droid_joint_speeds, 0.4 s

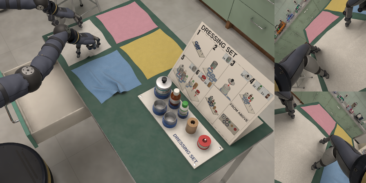R joints 73 -7 -86 36 -135 53 -126, 722 51 842, 2 0 -100, 100 4 2, 93, tips 15 -8 124, 23 97 127, 6 102 125, -10 40 66, -22 39 59. L joints 73 31 -87 55 70 -40 18, 736 238 841, 2 0 -100, -98 21 -2, 94, tips 15 8 124, 21 -100 126, 4 -102 126, -13 -102 122, -28 -99 105. Torso joints 689. Base. Camera 303 -891 1895, 35 46 -82, 79 -61 0

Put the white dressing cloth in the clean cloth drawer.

[-0.02, -0.02, -0.01, -0.05, -0.01, -0.04, 0.00, 0.03, 0.000, 0.000, 0.000, 0.000, 0.000, 0.000, 0.000, 0.000, 0.000, 0.000, 0.000, 0.000, 0.000, 0.000, 0.000, -0.03, -0.02, 0.00, -0.04, 0.00, 0.03, -0.02, 0.02, 0.000, 0.000, 0.000, 0.000, 0.000, 0.000, 0.000, 0.000, 0.000, 0.000, 0.000, 0.000, 0.000, 0.000, 0.000, 0.000, 0.000, 0.000, 0.000]
